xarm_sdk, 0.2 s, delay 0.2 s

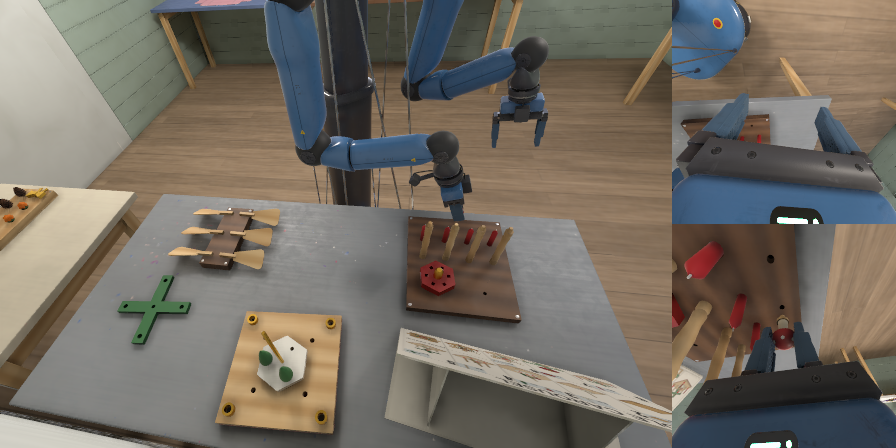R 357 58 65, 23 27 -94, -76 65 0, 29. L 310 287 173, 19 6 -98, 73 66 18, 94. Base. Camera 717 -487 721, -59 28 -76, 51 86 -8
right.set_servo_cartesian([356.7, 58.0, 65.3, -180.0, 20.5, -130.4])
right.set_gripper_position(259)
left.set_servo_cartesian([310.0, 287.3, 172.9, 169.7, 4.5, 131.1])
left.set_gripper_position(850)
base.move(0.0, 0.0, 0.0)

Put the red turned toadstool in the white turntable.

right.set_servo_cartesian([344.2, -10.4, 111.9, -180.1, 20.3, -143.0])
right.set_gripper_position(3)
base.move(-0.1, -0.1, 0.0)
